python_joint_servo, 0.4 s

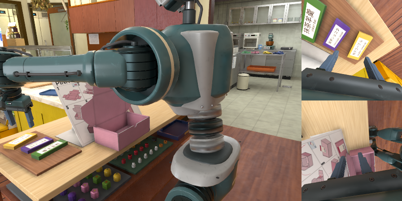R joints 92 56 -79 118 99 -97 -29, 390 -207 221, -1 7 -100, -100 -4 1, 35. L joints 91 37 -102 61 101 -68 -40, 623 271 106, 16 -16 -97, 87 48 7, 71. Torso joints 437. Base. Camera -259 599 430, 56 -78 -29, -81 -58 -2
right.servo_j([1.608, 0.973, -1.386, 2.060, 1.731, -1.696, -0.502])
right.gripper.move(0.035)
left.servo_j([1.581, 0.647, -1.788, 1.059, 1.770, -1.179, -0.699])
left.gripper.move(0.071)
torso.move(0.437)
base.move(0.000, 0.000, 0.000)

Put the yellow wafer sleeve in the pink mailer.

right.servo_j([1.608, 0.973, -1.386, 2.061, 1.732, -1.696, -0.500])
left.servo_j([1.493, 0.498, -1.717, 0.723, 1.841, -1.198, -1.073])
